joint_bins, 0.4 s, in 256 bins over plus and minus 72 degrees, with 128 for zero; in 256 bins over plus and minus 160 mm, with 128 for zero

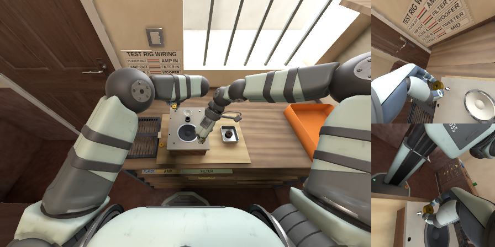R joints 130 22 38 108 15 -53 -128, 380 -76 152, 1 1 -100, -74 68 0, 10, tips 13 24 104, 13 55 105, 6 37 53, -8 35 47. L joints 120 -16 41 68 73 -19 36, 574 60 153, -1 1 -100, -63 -78 0, 10, tips 13 -23 104, 13 -55 105, 6 -38 53, -8 -36 47. Torso joints 754. Base. Head 0 55. Camera 128 -1 637, 57 0 -82, 0 -100 0

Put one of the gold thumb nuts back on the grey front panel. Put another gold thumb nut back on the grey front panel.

126 128 127 128 127 130 127 0 128 128 128 128 128 128 128 128 128 128 128 128 126 127 127 128 127 129 130 0 128 128 128 128 128 128 128 128 128 128 128 128 128 128 128 128 128 128
